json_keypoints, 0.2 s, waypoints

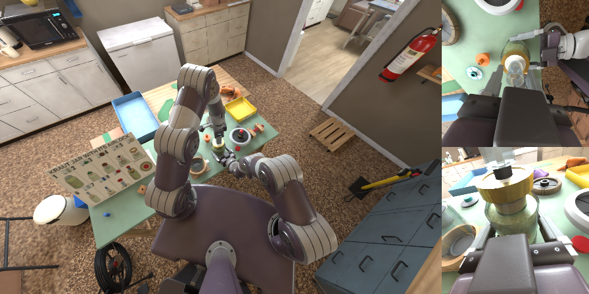R 457 158 85, 62 74 -25, 76 -64 0, 90. L 462 164 216, 0 0 -100, -89 -45 0, 50. Base. Camera 8 19 935, 48 14 -87, 27 -96 0
{"right": {"points": [382.2, 69.5, 114.5, 415.3, 193.6, 84.5, 499.0, 123.0, 84.7]}, "left": {"points": [461.5, 164.5, 336.4, 430.5, 148.7, 216.3, 493.4, 180.1, 216.4]}, "base": [0.0, 0.0, 0.000]}

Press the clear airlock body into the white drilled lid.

{"right": {"points": [382.2, 70.0, 114.8, 413.7, 195.5, 84.5, 500.8, 121.9, 84.7]}, "left": {"points": [461.9, 164.1, 338.4, 430.9, 148.2, 218.3, 493.8, 179.6, 218.5]}}
